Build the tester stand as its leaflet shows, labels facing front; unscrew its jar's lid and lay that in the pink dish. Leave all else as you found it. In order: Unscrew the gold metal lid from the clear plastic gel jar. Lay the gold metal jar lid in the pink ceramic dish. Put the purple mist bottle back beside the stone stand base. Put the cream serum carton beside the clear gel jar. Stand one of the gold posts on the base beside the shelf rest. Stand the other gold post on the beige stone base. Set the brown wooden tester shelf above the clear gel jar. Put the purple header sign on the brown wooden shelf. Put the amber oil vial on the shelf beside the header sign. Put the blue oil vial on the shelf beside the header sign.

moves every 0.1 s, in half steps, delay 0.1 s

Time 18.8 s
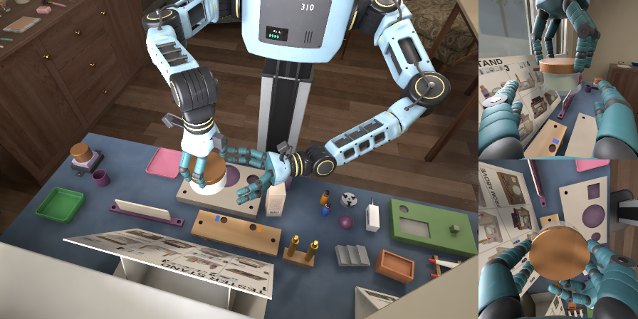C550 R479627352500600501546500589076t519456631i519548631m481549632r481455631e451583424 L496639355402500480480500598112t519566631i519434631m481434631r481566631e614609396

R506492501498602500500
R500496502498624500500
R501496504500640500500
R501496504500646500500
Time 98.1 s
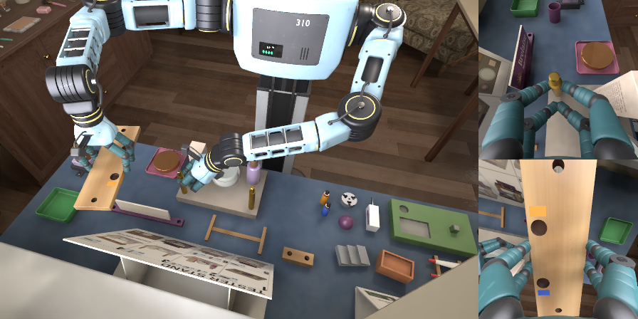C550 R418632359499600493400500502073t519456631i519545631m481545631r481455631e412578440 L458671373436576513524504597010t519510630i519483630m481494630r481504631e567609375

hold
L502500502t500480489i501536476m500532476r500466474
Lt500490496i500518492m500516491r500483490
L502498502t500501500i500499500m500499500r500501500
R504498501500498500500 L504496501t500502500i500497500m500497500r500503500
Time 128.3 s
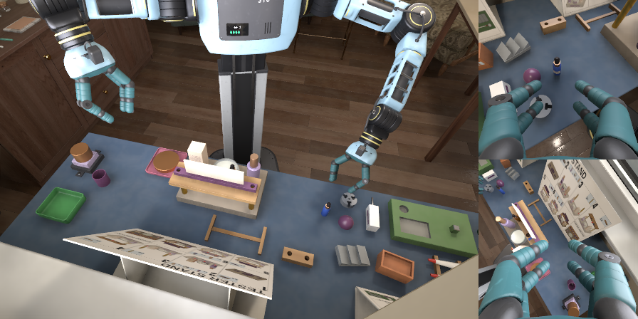C550 R433595364529590467428498431028t519478631i519522631m481522631r481478631e385575446 L578676374456574449425500566048t519532631i519468631m481468631r481532631e627597463

hold
hold
L486510488t500495500i500505500m500505500r500495500
L473522475
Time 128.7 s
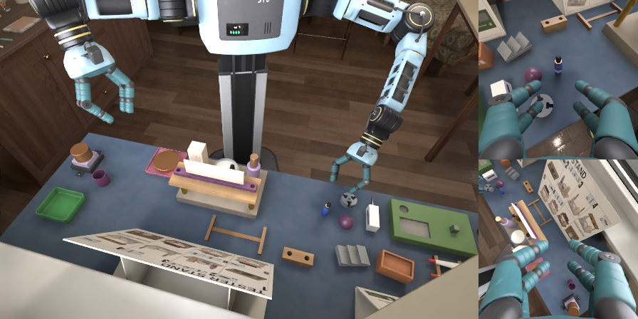C550 R433595364529590467428498431028t519478631i519522631m481522631r481478631e385575446 L578676373456574449425500566047t519531631i519468631m481469631r481532631e627597463

L458532461502498500500t500495500m500505500r500495500e467516441
L453536456t500495500i500505500m500505500r500495500e459520432
L455536456t500495500i500505500m500505500r500495500
L460534463t500495500i500505500m500505500r500495500
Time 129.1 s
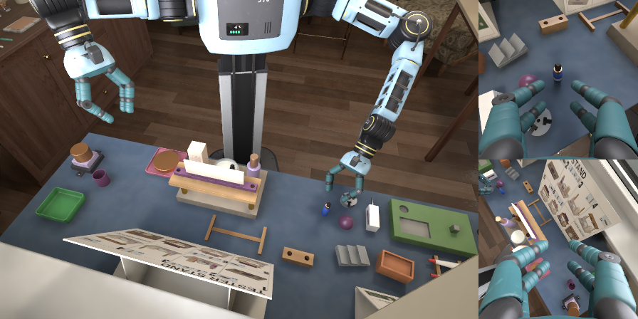C550 R433595364529590467428498431028t519478631i519522631m481522631r481478631e385574446 L572681367456574450424499565036t519525631i519474631m481474631r481526631e623599456

L470526469t500495500i500505500m500505500r500495500
L477518478t500495500i500505500m500505500r500495500
L488510488t500495500i500505500m500505500r500495500
Lt500495500i500505500m500505500r500495500
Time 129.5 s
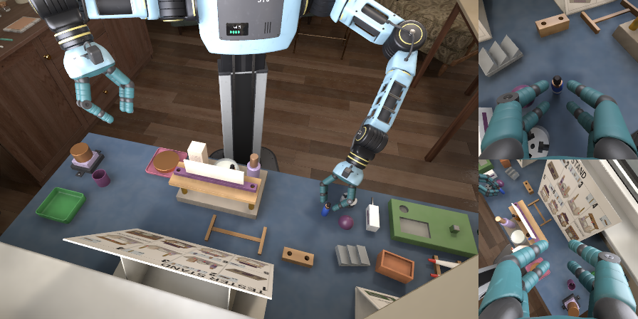C550 R433595364529590467428498431028t519478631i519522631m481522631r481478631e385574446 L567685362456575450424499565024t519519631i519479631m481480631r481520631e618603449

Lt500495500i500505500m500505500r500495500
Lt500495500i500505500m500505500r500495500
Lt500495500i500505500m500505500r500495500
Lt500495500i500502500m500505500r500495500
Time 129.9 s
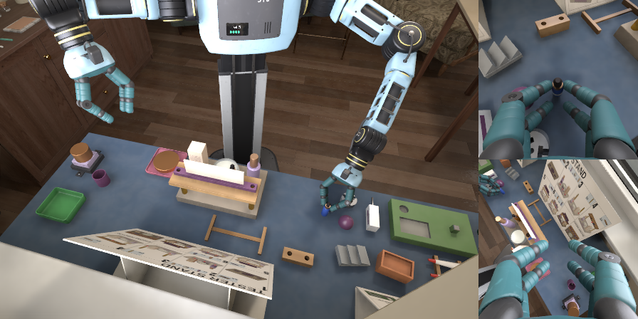C550 R433595364529590467428498431028t519478631i519522631m481522631r481478631e385574446 L567686362456575450424500565013t519513631i519484631m481485631r481515631e617603448

Lt499500500i500499500m500505500r500495500
L500500502m500505500r500495500
Lt500501499m500505500r500495500
Lm500505500r500495500
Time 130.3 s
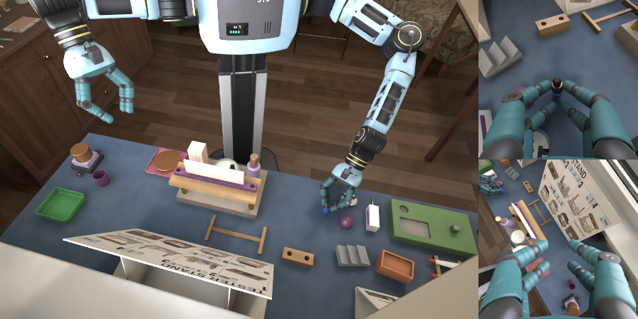C550 R433595364529590467428498431028t519478631i519522631m481522631r481478631e385574446 L567686362456574450424500565014t518513631i519483631m481491631r481509631e617603448

Lt500499500i500502500m500501500r500499500
Lt500491497i500514495m500511494r500489494
Lt500483493i500525489m500522487r500478487
Lt500479489i500531482m500528481r500471480
Lr500473481
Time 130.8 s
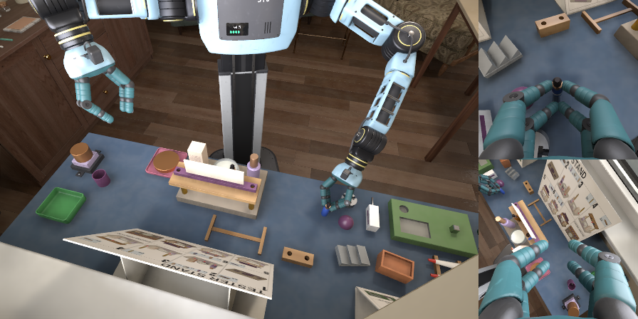C550 R433595364529590467428498431028t519478631i519522631m481522631r481478631e385574446 L567686362456575450424500565009t519511631i519486631m481495630r481506630e617603448

Li500531482r500473482
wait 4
L498498502
hold
hold
hold
L498480502
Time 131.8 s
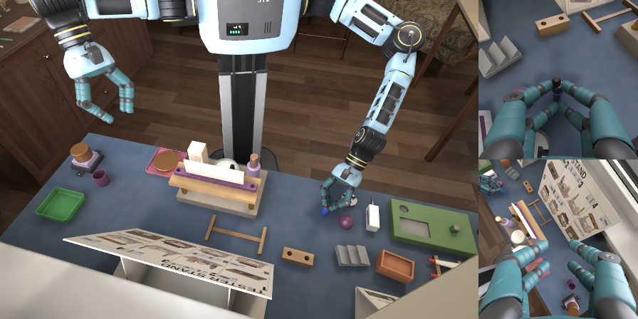C550 R433595364529590467428498431028t519478631i519522631m481522631r481478631e385574446 L567686361456575450424500565008t519510630i519486631m481495630r481505630e617603448

L496462503
L486442511500496500500
L471432520500494498500
L449420532500490500500
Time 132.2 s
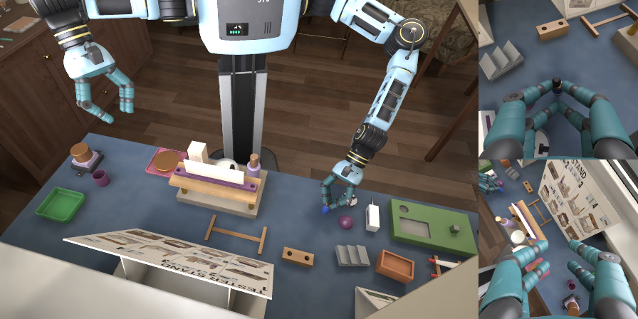C550 R433595364529590467428498431028t519478631i519522631m481522631r481478631e385574446 L566682362457575449424500565008t518510630i519486631m481495630r481505630e618600449

L429412544500488500500
L414404551500484500500
L406400554498482500500
L404396555498480500500
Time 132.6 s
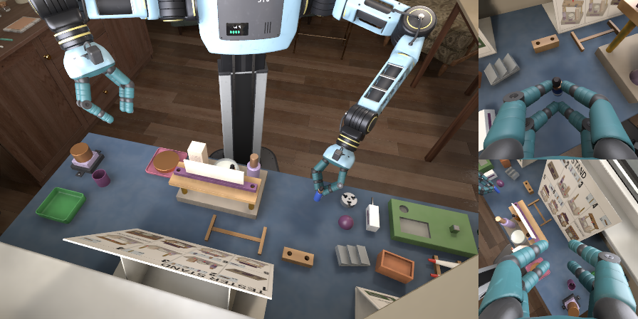C550 R433595364529590467428498431028t519478631i519522631m481522631r481478631e385574446 L555667368461575447420500559008t518510630i519486631m481495630r481505630e621593451

L403396557498478500500
L403396557498478500500
L401396557498478500500
L397400556498480500500e452478440
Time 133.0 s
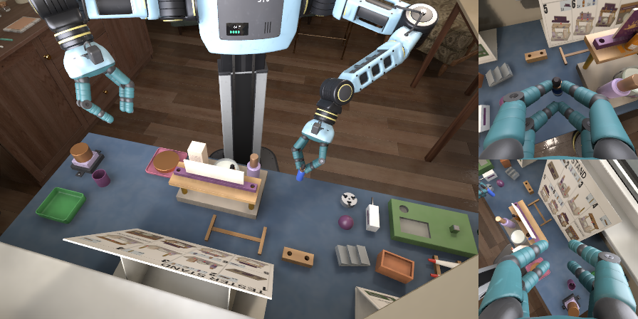C550 R433595364529590467428498431028t519478631i519522631m481522631r481478631e385574446 L542653375467575443414501551008t518510630i519486631m481495630r481505630e621592449

L392404555498478500500e437476426
L383418549498476500500e408476410
L372434543500474500500e381478400
L361458530500472500500
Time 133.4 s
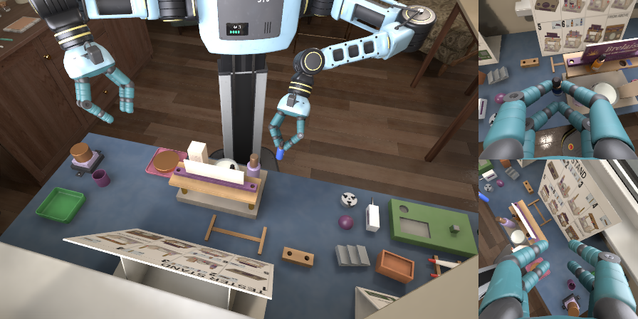C550 R433595364529590467428498431028t519478631i519522631m481522631r481478631e385574446 L525638382474574438409501541008t518510630i519486631m481495630r481505630e612588439

L355478517498470500500
L352504505498470498500
L353522497498470498500
L354536491498470500500
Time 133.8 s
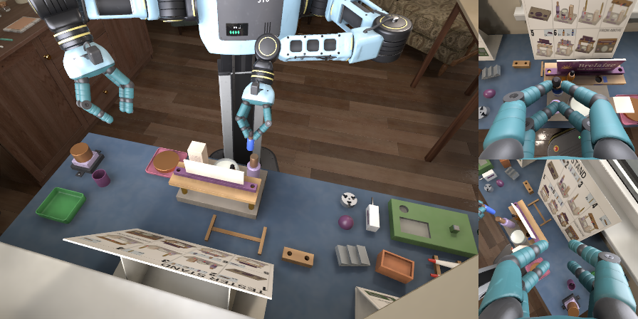C550 R433595364529590467428498431028t519478631i519522631m481522631r481478631e385575446 L503634384484574435403502526008t518510630i519486631m481495630r481505630e588587423

L360544490498470500500
L378544488498474500500
L400544490498480500500
L426544494498486500500
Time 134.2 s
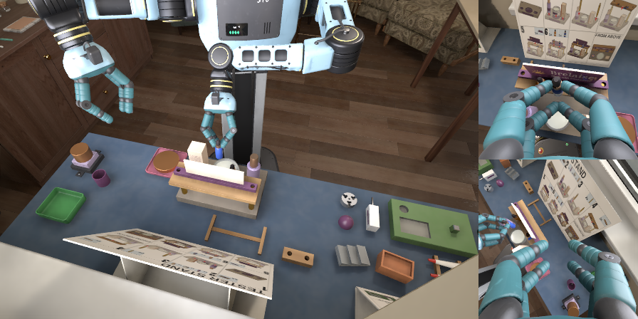C550 R433595364529590467428498431028t519478631i519522631m481522631r481478631e385575446 L481640382496574433400503509008t518510630i519486631m481495630r481505630e560592419

L448548496498490502500
L469550498
L485550497
L496538499
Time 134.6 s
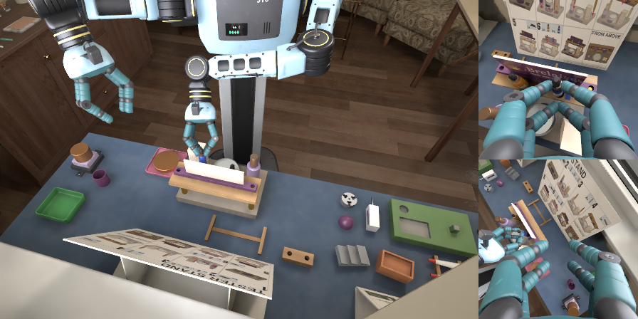C550 R433595364529590467428498431028t519478631i519522631m481522631r481478631e385574446 L471647380501574433400503502008t518510630i519486631m481495630r481505630e546596422

L502522500500500500500
Lt500482491i500531481
hold
hold
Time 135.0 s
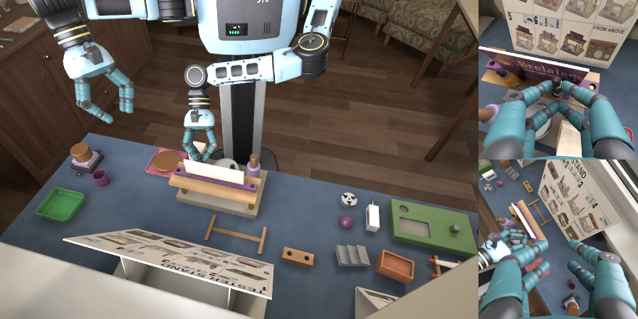C550 R433595364529590467428498431028t519478631i519522631m481522631r481478631e385574446 L470652380501574433400503501008t518510630i519486631m481495630r481505630e545598422

hold
hold
hold
L504500501
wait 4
L505500503
hold
L505502503
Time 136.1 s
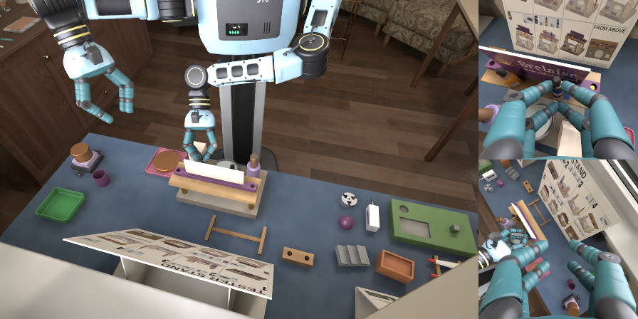C550 R433595364529590467428498431028t519478631i519522631m481522631r481478631e385574446 L470652380501574433400503502008t518510630i519486631m481495630r481505630e545598422

L503504504
L503506504
L503508504
L503508504
